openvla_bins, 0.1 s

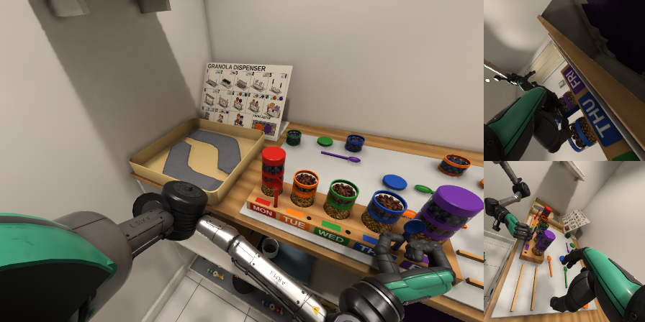R 563 82 202, -11 65 75, -63 -63 45, 69, tips 15 5 124, 24 89 125, 6 89 126, -10 40 66, -21 40 59. L 310 137 357, 37 -69 63, -92 -17 35, 0, tips 17 -35 106, 19 -55 108, 6 -43 70, -10 -41 63, -22 -40 57. Base. Head 29 31. Camera 439, -7 -79 -61

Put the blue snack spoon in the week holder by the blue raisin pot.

128 128 128 128 128 128 183 128 128 128 128 128 128 128 128 128 128 128 128 128 128 128 127 128 128 128 128 128 1 128 129 128 128 127 128 128 128 128 128 128 128 128 128 128 128 128 128 128 128
